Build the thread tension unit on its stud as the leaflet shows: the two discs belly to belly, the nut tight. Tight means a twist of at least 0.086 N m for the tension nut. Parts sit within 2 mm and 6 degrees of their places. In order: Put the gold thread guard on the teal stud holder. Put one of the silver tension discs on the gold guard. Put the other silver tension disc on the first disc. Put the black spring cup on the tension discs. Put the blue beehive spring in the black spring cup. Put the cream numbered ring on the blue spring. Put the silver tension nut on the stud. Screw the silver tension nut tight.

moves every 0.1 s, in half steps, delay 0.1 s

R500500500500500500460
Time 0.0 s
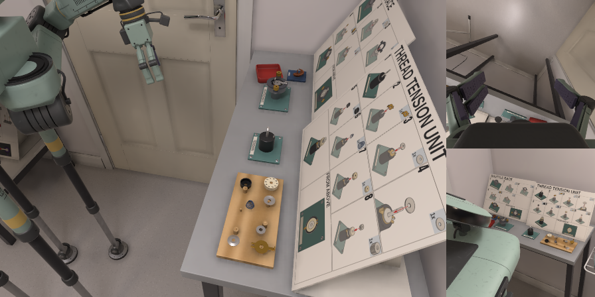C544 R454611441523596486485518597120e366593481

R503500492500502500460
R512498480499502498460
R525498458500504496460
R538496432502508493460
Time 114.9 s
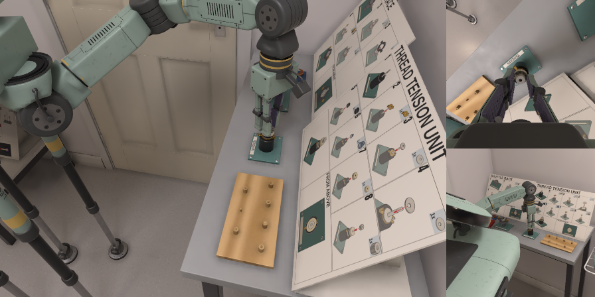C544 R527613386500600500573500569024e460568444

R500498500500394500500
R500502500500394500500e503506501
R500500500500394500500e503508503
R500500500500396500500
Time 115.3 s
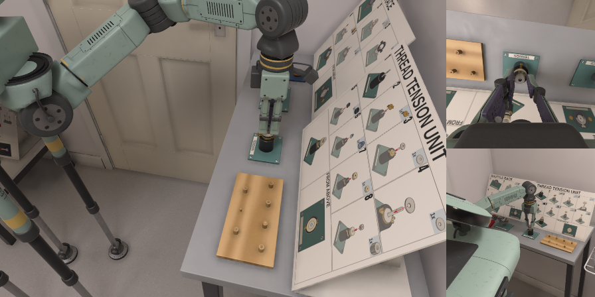C544 R527613387500600500502500600024e460568444

R500498500500396500500e500500500
R498500501500396500500e501504502
R500502500500394500500e497496499
R500500500500396500500e500502500
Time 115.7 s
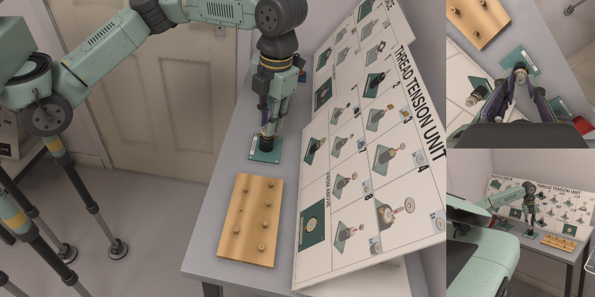C544 R527613387500600500423500563024e460567444

R499498498500396500500
R500500500500394500500e500500500
R500500500500396500500e503504501
R500502500500402500500
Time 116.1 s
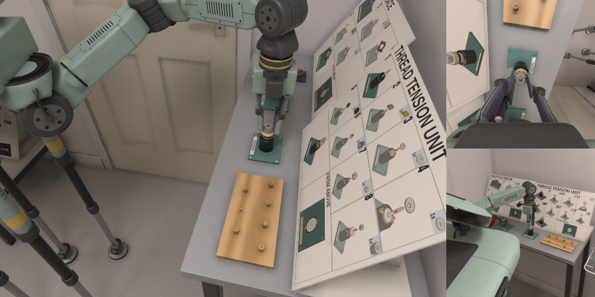C544 R527612386500600500400500500024e459567444

R500500500500440500500
hold
hold
R500500500500500500500
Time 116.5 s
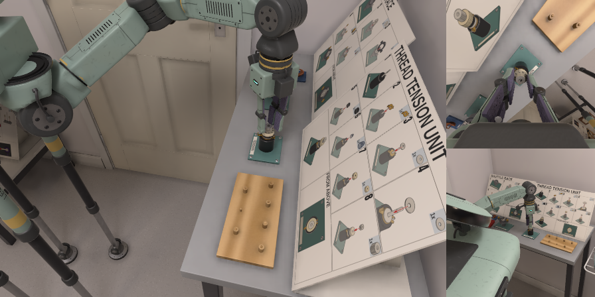C544 R527613386500600500411500454024e459566444

hold
hold
R500500500500500500485
hold
hold
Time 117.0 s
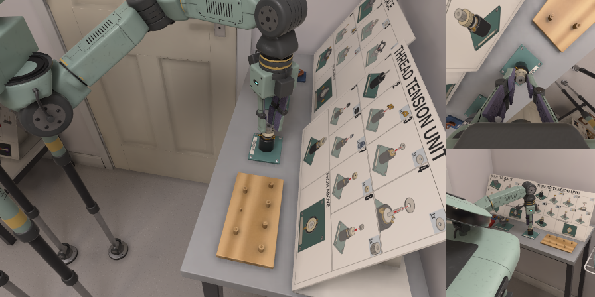C544 R527613386500600500411500454019e459566444

hold
hold
R500500500500500500493
R500500500500502500500
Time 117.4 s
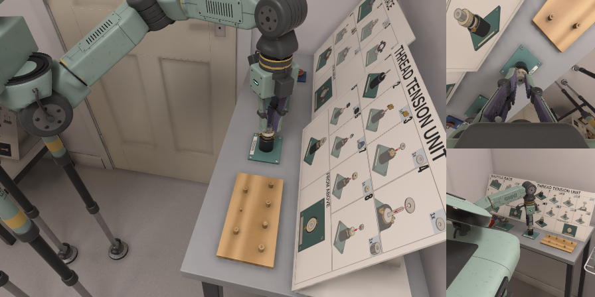C544 R527613386500600500411500454016e459566444

R500500500500516500500
R500500500500534500500
R500500500500566500500
R500500500500592500500
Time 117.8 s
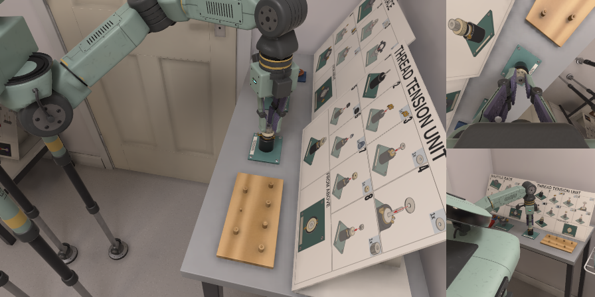C544 R527613386500600500404500472016e459567444

R500500500500604500500
R500500500500608500500e513532506
R500500500500606500500
R500500500500606500500
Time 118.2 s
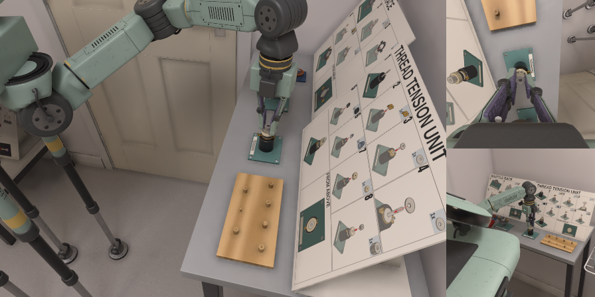C544 R527613386500600500412500548016e462572445

R500500500500608500500
R500500500500606500500
R500500500500606500500
R500500500500606500500e501498497
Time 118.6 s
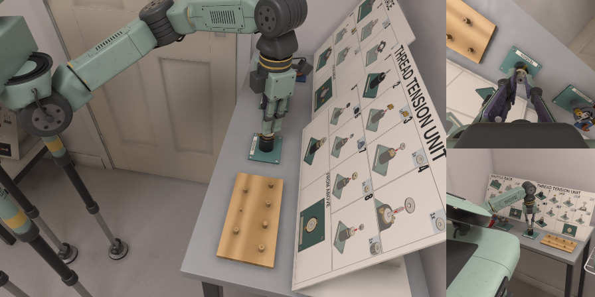C544 R527613386500600500474500597016e463577445

R500500500500606500500
R500500500500606500500
R500498500500606500500e497492499
R500498500500602500500
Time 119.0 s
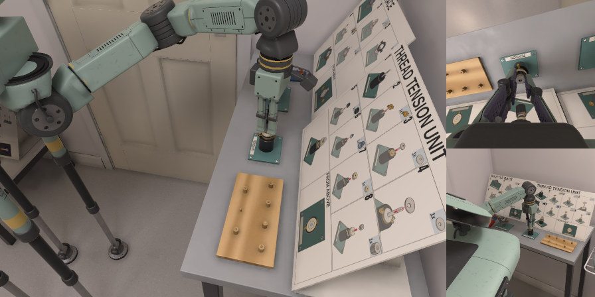C544 R527613386500600500551500586015e464579445

R500498500500576500500
R500498500500550500500
R500498500500538500500
R500498500500534500500
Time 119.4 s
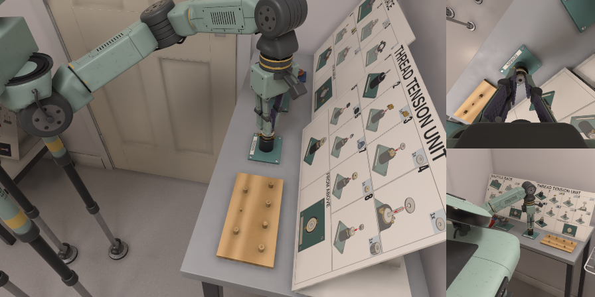C544 R527613386500600500588500548015e464578445

R500498500500534500500
R500498500500540500500e494484500
R500498500500566500500e495480498
R500498500500592500500
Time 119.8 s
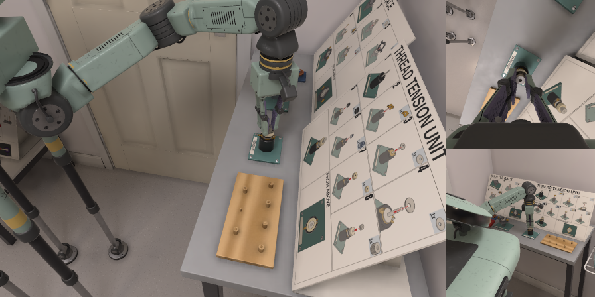C544 R527613386500600500598500519015e464578445

R500498500500602500500e504506499
R500498500502600499500e496490500
R500498500502574499500
R500498500500542500500
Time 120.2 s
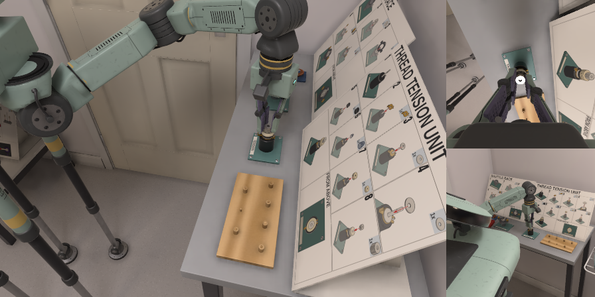C544 R527613386500600500586500448016e464577445

R500498500500530500500
R500498500500526500500
R500498500500520500500
R500498500500514500500
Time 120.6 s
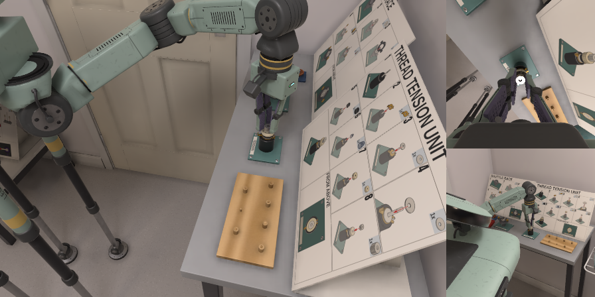C544 R527613386500600500572500431015e464578445

R500498500500510500500
R501498502500508500500
R501498502500510500500
R500498500500510500500
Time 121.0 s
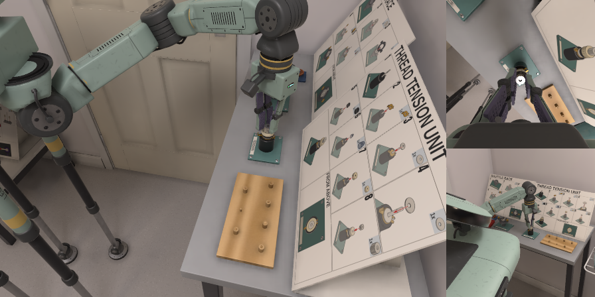C544 R527613386500600500566500425015e464578445

R500498500500510500500
R500500500500498500500
hold
hold
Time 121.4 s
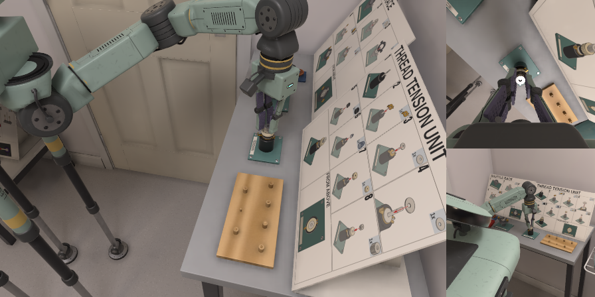C544 R527613386500600500565500424015e464579445

hold
hold
R500500500500514500500
R500500500500526500500e496488500
R500500500500532500500e490480502
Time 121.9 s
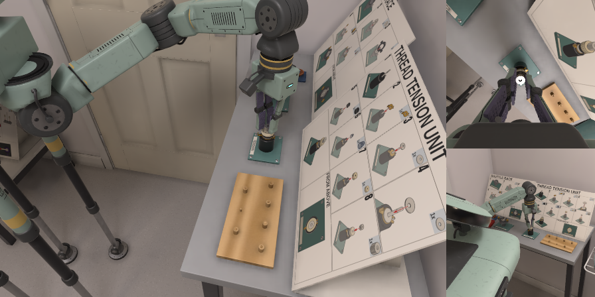C544 R527613386500600500560500420015e464579445

R500500500500530500500
R500500500500520500500
hold
hold
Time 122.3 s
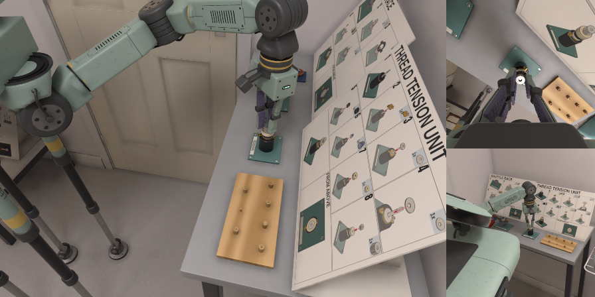C544 R527613386500600500545500411015e463576445

R500500500500500500511
hold
hold
hold
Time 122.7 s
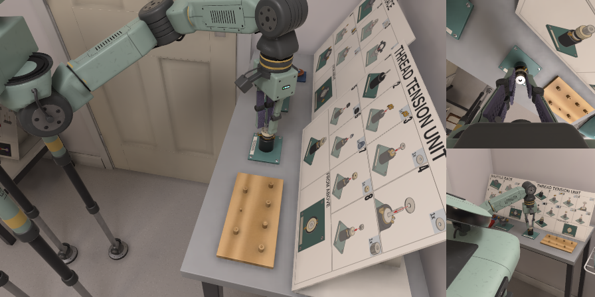C544 R527613386500600500545500411024e463577445

R500498500
R500488500
R500476500500500500540
R496458501499500498540
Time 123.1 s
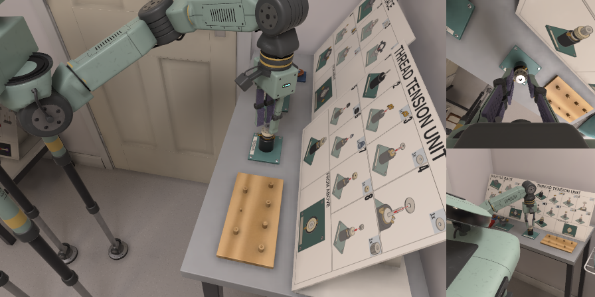C544 R527610386500600500545500411027e463575445

R492446501500500494540
R479446502499500487540
R465456503500500478540
R452464503499500468540
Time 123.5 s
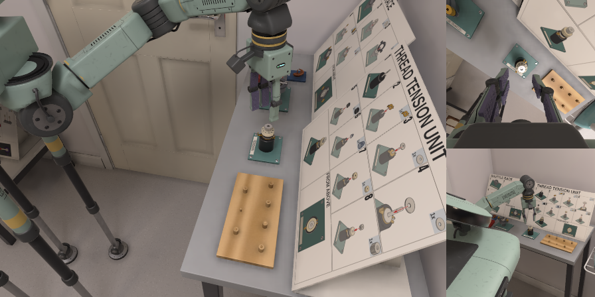C544 R524600386507600499545496411050e460571446

R441466503496500463540
R436466505496500461540
R438466505496500463540
R442468505497500465539
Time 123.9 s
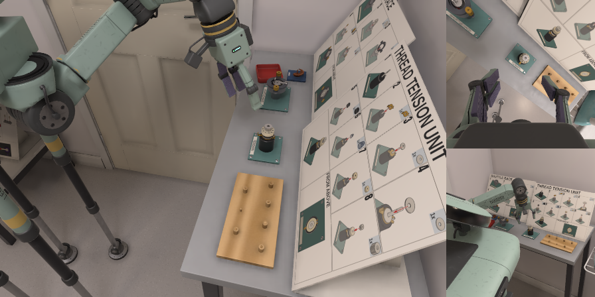C544 R511593387535594498542482411085e446568459

R452474503497500471500
R467482502498500479500
R481490501499500487500
R492496501
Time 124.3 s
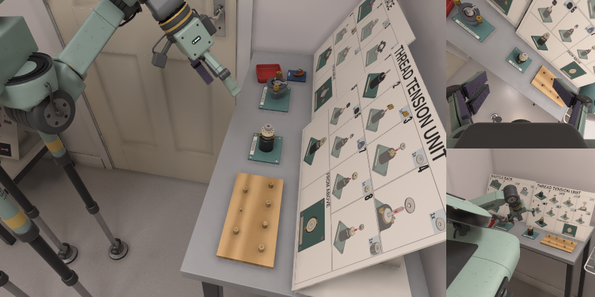C544 R502588388554584497537473411119e434568467

hold
hold
hold
hold
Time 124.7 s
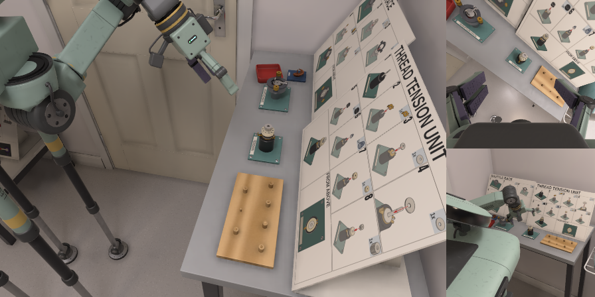C544 R501587388555584496537472411120e433568468

hold
hold
hold
hold
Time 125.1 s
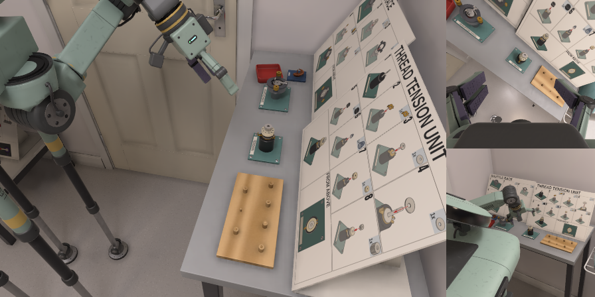C544 R501587388554584496537472411120e433568468

hold
hold
hold
hold
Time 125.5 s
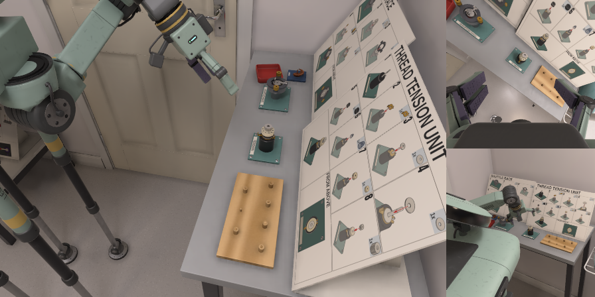C544 R501587388554584496537472411120e433568468

done
